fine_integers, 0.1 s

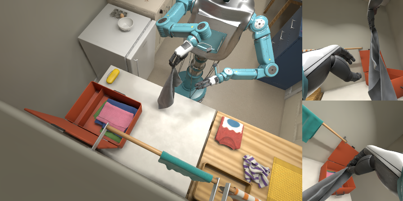R 589 -112 533, 42 -22 -88, 78 -41 47, 0, tips 15 40 125, 22 49 125, 4 48 125. L 521 53 338, 51 -74 -44, -70 -6 -72, 44, tips 15 -18 124, 21 -76 125, 4 -76 125. Base. Camera 1135 9 1278, -38 -17 -91, -44 90 2
58909,-11155,53291,23126,13922,3509,0,1540,3950,12520,2187,4907,12529,448,4776,12479,52079,5289,33790,15569,-21376,16555,4377,1513,-1768,12420,2112,-7649,12546,433,-7640,12495,0,0,0

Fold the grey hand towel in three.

58898,-11168,53328,23129,13915,3511,0,1924,7231,10934,1816,2808,11514,501,4007,12036,51910,4398,33813,16305,-19419,17151,4474,1516,-1693,12425,2109,-7686,12549,431,-7611,12488,3,11,0
